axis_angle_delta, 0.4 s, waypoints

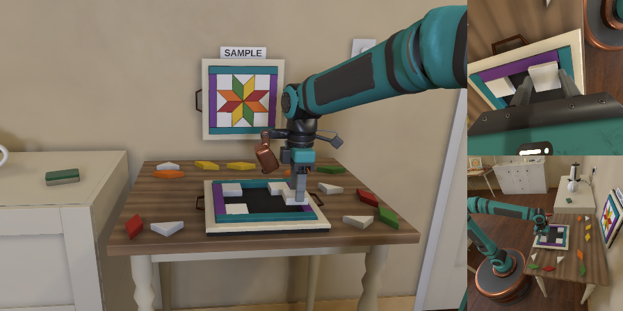R 535 -60 70, 0 -1 -100, -93 37 0, 53. Base. Camera -121 414 424, 86 -39 -31, -41 -91 1

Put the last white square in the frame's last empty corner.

position: 0.1 1.7 -0.5; rotation: 0.14 -0.07 0.99 3.0; gripper: 4.3
base: 0.0 0.0 0.0
